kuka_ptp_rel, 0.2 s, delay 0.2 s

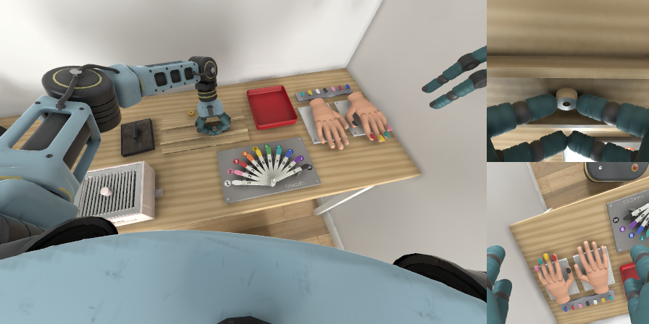R joints 3 132 11 108 -46 88 110, 384 -352 1163, 0 0 -100, 0 100 0, 112, tips 19 -66 131, 19 66 131, -19 66 131, -19 -66 131. L joints 81 22 -106 56 -67 85 -43, 497 150 828, -39 -12 -91, 30 -95 0, 13, tips 18 14 109, 19 -16 108, -19 -8 109, -19 7 109. Torso joints 697. Base. Head 6 63. Camera 116 6 1377, 45 5 -89, 11 -99 0

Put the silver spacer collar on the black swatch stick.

R: PTP_REL {A1 0.17, A2 -0.06, A3 -0.08, A4 0.11, A5 -0.03, A6 0.03, A7 0.02}
L: PTP_REL {A1 0.84, A2 0.64, A3 0.18, A4 1.26, A5 0.12, A6 0.50, A7 0.68}
L: GRIP(8.3)
